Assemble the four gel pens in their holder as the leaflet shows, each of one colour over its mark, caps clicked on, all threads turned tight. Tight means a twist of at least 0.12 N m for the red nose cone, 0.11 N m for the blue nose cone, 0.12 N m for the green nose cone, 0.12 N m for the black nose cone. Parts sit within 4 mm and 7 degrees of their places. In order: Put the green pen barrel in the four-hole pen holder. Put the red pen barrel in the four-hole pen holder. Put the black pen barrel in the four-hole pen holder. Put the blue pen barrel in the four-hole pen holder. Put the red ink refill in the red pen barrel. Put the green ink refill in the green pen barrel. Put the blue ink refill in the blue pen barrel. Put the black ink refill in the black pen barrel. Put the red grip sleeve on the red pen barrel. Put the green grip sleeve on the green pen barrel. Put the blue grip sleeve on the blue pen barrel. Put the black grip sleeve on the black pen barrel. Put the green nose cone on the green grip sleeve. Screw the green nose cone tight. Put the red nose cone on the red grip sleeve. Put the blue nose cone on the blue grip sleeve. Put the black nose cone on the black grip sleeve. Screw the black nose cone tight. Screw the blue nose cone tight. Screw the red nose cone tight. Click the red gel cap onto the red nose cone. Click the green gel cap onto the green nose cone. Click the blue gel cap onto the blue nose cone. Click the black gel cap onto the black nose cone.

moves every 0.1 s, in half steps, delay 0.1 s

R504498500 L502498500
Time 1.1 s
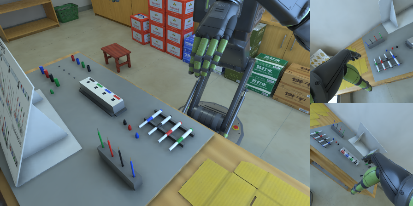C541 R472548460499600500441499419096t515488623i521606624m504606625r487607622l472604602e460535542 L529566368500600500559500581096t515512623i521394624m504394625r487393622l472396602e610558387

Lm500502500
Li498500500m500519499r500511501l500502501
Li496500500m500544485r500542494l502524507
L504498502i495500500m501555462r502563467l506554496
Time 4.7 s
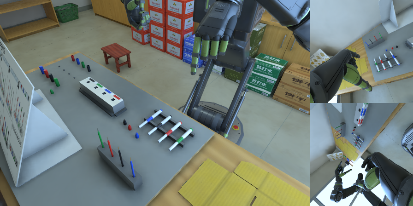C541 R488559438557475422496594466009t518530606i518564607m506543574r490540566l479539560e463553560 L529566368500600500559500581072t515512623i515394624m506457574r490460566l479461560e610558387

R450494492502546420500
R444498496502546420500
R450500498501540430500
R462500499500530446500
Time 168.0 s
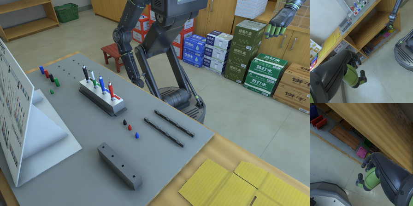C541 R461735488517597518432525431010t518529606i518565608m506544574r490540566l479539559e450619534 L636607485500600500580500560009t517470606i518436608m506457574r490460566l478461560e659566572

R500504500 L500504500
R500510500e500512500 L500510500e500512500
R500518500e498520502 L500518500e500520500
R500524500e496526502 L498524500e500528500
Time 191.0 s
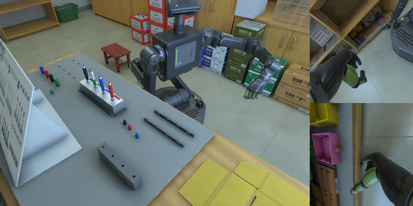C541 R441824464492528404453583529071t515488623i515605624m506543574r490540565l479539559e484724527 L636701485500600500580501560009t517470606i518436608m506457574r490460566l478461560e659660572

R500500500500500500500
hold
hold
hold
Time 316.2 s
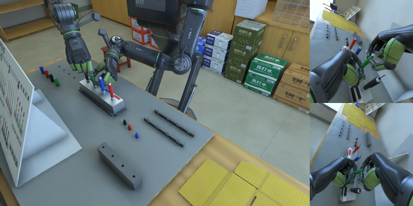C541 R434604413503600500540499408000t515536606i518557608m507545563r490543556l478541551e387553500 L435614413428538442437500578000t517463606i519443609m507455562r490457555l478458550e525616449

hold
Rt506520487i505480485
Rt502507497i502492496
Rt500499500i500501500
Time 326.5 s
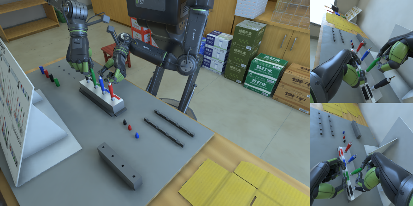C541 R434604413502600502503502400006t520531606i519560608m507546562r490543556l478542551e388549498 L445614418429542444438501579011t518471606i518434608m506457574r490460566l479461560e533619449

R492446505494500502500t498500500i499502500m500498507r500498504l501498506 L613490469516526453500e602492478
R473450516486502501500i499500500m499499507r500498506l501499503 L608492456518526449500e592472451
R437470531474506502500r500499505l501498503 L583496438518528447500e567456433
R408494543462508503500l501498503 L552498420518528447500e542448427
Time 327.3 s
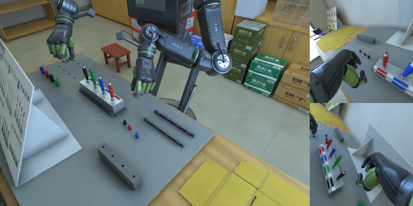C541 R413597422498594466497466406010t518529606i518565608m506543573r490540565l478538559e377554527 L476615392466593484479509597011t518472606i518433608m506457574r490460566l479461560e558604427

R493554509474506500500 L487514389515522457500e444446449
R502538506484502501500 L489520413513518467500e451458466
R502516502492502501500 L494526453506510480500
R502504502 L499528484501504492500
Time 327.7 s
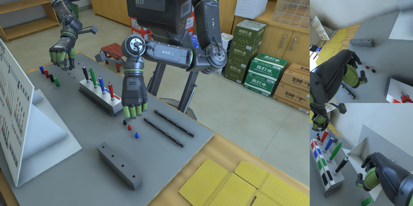C541 R409607424496586450494450414010t518529606i518565608m506543574r490540566l478539559e379568537 L475618370494600498496501600011t518472606i518433608m506457574r490460566l479461560e547593416

L500520500
hold
hold
hold
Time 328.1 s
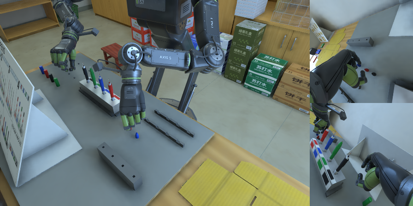C541 R409608424495585448494448415010t518529606i518565608m506543574r490540566l478539559e379569537 L474622366500600500499500600011t518472606i518433608m506457574r490460566l479461560e546593416

hold
L502502502
L502516502
L502532502
L500536502
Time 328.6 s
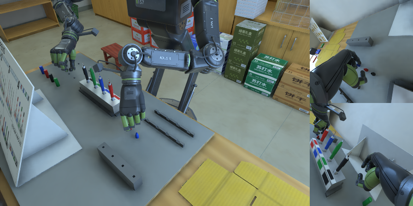C541 R409608424495585448494448415010t518529606i518565608m506543574r490540566l478539559e379569537 L474624366500600500499500600011t518472606i518433608m506457574r490460566l479461560e546593416

L502528500t500495500i500505500
L502516500
Li501505500
L502498502i501505500
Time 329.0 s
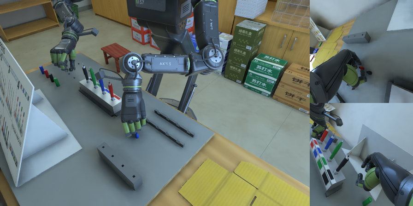C541 R409608424495585448494448415010t518529606i518565608m506543574r490540566l478539559e379569537 L474630366500600500499500600006t518468606i518437608m506457574r490460566l479461560e547595418

Li501505500
Lt500499500i500505500
Lt500497500i500505500
Lt500500499i500501499
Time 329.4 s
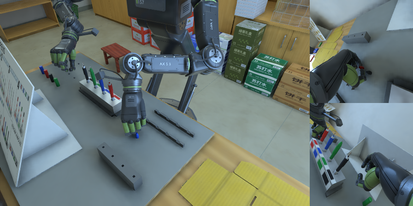C541 R409608424495585448494448415010t518529606i518565608m506543574r490540566l478539559e379569537 L474630366500600500499500600002t518467606i519442608m506457574r490460566l479461560e547596418

Lt501497498i501503497m500500498r500500498l500500498
Lt500495497i501505496m500500497r500500497
Lm500500497l501500497
Lt500494497i501507497m500500497r500500497
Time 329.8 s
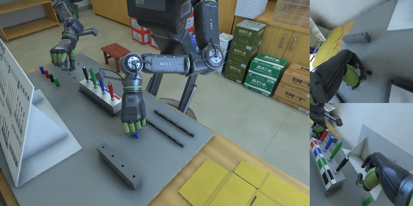C541 R409608424495585448494448415010t518529606i518565608m506543574r490540566l478539559e379569537 L474630366500600500499500600001t518466606i519443607m506456572r490460564l479461558e547596418

Lm500500497r500500497l501499497
Lt501494498m500500497
Lm500500497r500500497l500500498
Lm500500497l500500498
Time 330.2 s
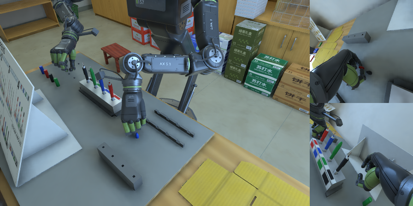C541 R409608424495585448494448415010t518529606i518565608m506543574r490540566l478539559e379569537 L474630366500600500499500600000t518465606i519444608m507456569r490460561l479460555e547596418

hold
Lm500500497r500499497l500499498
hold
L502494502
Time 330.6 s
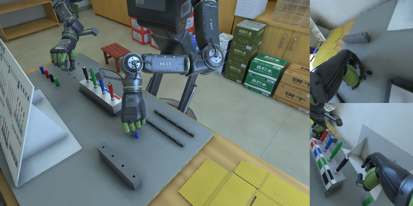C541 R409608424495585448494448415010t518529606i518565608m506543574r490540566l478539559e379569537 L474630366500600500499500600000t518465606i519444608m507456565r490459558l479460553e547595418

L500476502m500499499r500499499l500499499
L498452506500502502500
L486430525500504502500
L474416548500506500500t500493497m500499499r499498499e477478484
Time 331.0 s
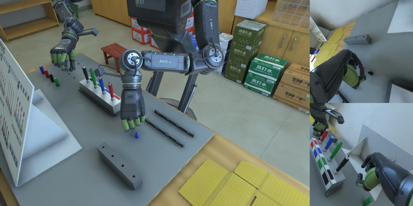C541 R409608424495585448494448415010t518529606i518565608m506543574r490540566l478539559e379569537 L474627367500600500499500600001t518465606i519444608m507456563r490458556l478459551e546594417

L461406565500508500500e461474483
L456404575500510500500
L456406577500510500500
L458410573500510500500e445452482
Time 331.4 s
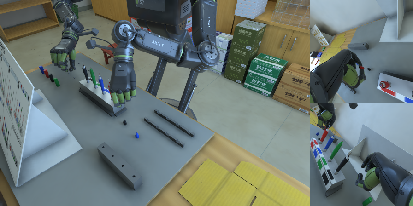C541 R409608424495585448494448415010t518529606i518565608m506543574r490540566l478539559e379569537 L468609377499600499504501600001t517465606i518444608m507455562r490457556l478458551e539590414

L463428563502510500500e466426467
L472450550502508498500e481420466
L485484533e496440476
L495510516500502500500e507470487
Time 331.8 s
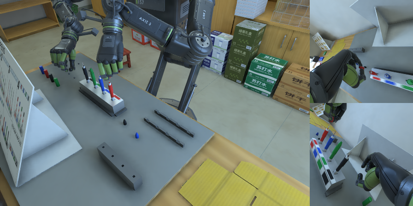C541 R409608424495585448494448415010t518529606i518565608m506543574r490540566l478539559e379569537 L459592393499600499512501599001t517465606i518444608m507455562r489457556l478458551e532577409

L500516504e508490495
L502508502
hold
hold
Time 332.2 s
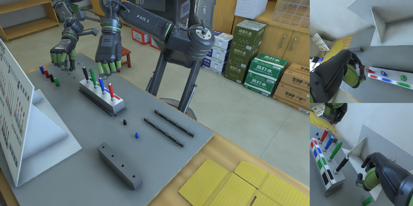C541 R409608424495585448494448415010t518529606i518565608m506543574r490540566l478539559e379569537 L458594394500600499513501599001t517465606i518444608m507455562r489457556l478458551e533573407

L504506500500500504500
L504516500498500506500
L504524500
L502524500500500502500
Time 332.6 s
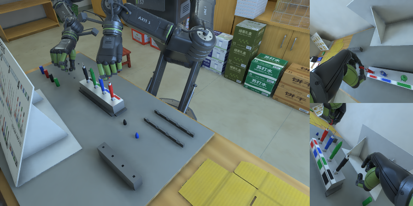C541 R409608424495585448494448415010t518529606i518565608m506543574r490540566l478539559e379569537 L458595394498600499513502599001t517465606i519444608m507455562r489457556l478458551e534574407

L502514500
L502504502
hold
hold
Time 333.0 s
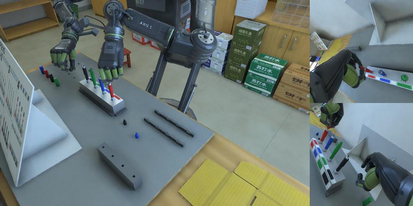C541 R409608424495585448494448415010t518529606i518565608m506543574r490540566l478539559e379569537 L458599394497600498513502599001t517465606i518444608m507455562r489457556l478458551e535576408

hold
L502500500498500502500
L502504500496500502500
L502506500
L502506500
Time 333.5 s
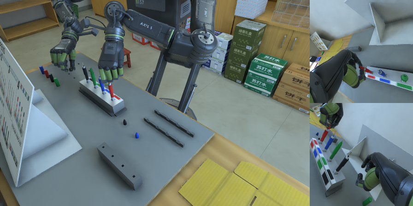C541 R409608424495585448494448415010t518529606i518565608m506543574r490540566l478539559e379569537 L458600394496600497513504599001t517465606i519444608m507455562r489457556l478458551e536577408

L502506502
L504506502
hold
L502500500
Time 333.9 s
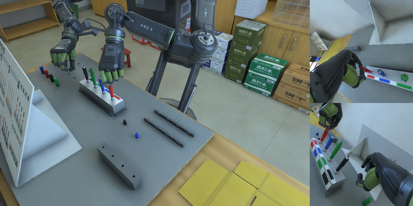C541 R409608424495585448494448415010t518529606i518565608m506543574r490540566l478539559e379569537 L458602394496600496512504599001t517465606i519444608m507455562r489457556l478458551e536578408

hold
hold
hold
hold
hold
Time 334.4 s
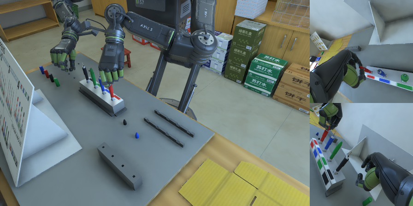C541 R409608424495585448494448415010t518529606i518565608m506543574r490540566l478539559e379569537 L458602394496600496512504599001t517465606i519444608m507455562r489457556l478458551e536578408

L504500500
hold
hold
hold
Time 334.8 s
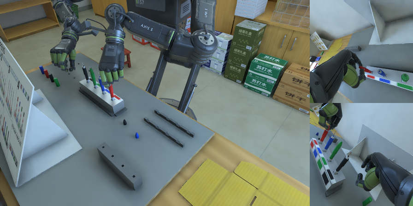C541 R409608424495585448494448415010t518529606i518565608m506543574r490540566l478539559e379569537 L458602394496600496513504599001t517465606i519444608m507455562r489457556l478458551e536578408

hold
hold
hold
Lt501496498i501505497
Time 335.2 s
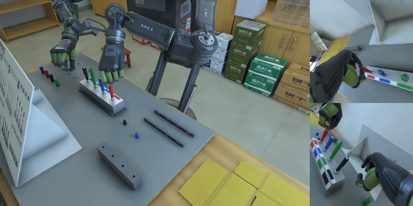C541 R409608424495585448494448415010t518529606i518565608m506543574r490540566l478539559e379569537 L458602394496600496513504599001t517465606i519444608m507455562r489457556l478458551e536578408

Lt500499499i500502499
Lt500501500i500499500
Lt500504501i500496500
Lt500506501i499493500m500500501
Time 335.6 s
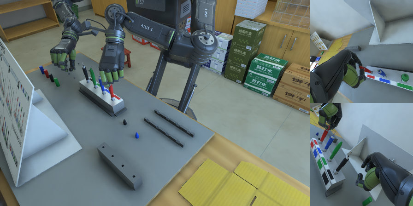C541 R409608424495585448494448415010t518529606i518565608m506543574r490540566l478539559e379569537 L458602394496600497513504599002t517466606i518443608m507455562r489457556l478458551e536578408

Lt500507501i499492499m500501505r500501502l500501501
Lt500501500i499496500m500501506r500502506l501502505
Lm500500506r500502504l500501504
Lm500500506r500502506l500501503
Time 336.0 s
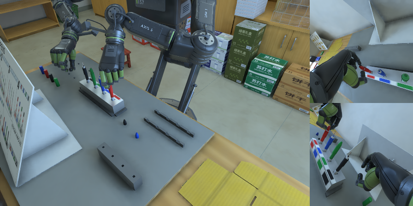C541 R409608424495585448494448415010t518529606i518565608m506543574r490540566l478539559e379569537 L458602394496600497512504599011t517472607i518435608m507456568r490458560l478460554e536578408

Lm500501505r500501505l501502503
L502494500m500501504l501501503
L502476500
L502458498t500502500i500499500r500500501l500500501
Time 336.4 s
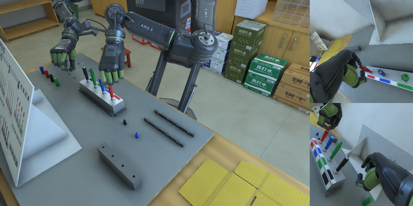C541 R409608424495585448494448415010t518529606i518565608m506543574r490540566l478539559e379569537 L458601394496600497512504599009t517470607i517435608m507457574r490460565l479462558e536578408

L509456491l500500501
L518470475500502500500i500499500
L536506449500506498500e549488490
L550540424502508498500
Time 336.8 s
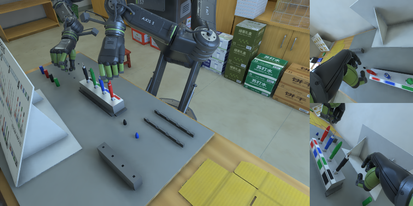C541 R409608424495585448494448415010t518529606i518565608m506543574r490540566l478539559e379569537 L459595392496600497513504599011t517472607i517434608m507456574r490460566l478461559e537574407

L559558412502508498500
L559562410502510498500
L557562410500510498500
L555560416500508498500
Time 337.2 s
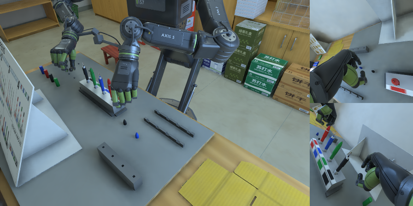C541 R409608424495585448494448415010t518529606i518565608m506543574r490540566l478539559e379569537 L472607371498600499521501598011t517472607i517434608m507456574r490460566l478461559e552575407

L546558431500506498500
L534552449500506500500
L518544473
L509532491
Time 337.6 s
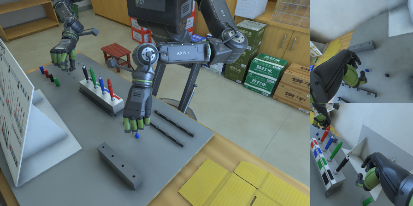C541 R409608424495585448494448415010t518529606i518565608m506543574r490540566l478539559e379569537 L480619357499600500525500597011t517472607i517434608m507456574r490460566l478461559e560577408

L502516500
hold
hold
hold
L502498502
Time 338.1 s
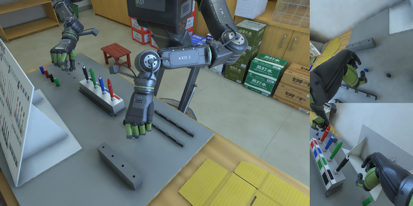C541 R409608424495585448494448415010t518529606i518565608m506543574r490540566l478539559e379569537 L481623357499600499525501597011t517472607i517434608m507456574r490460566l478461559e560579409

hold
L502496502
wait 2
L500500502
L502516502
L502532504502500498500e496506502
L502534504
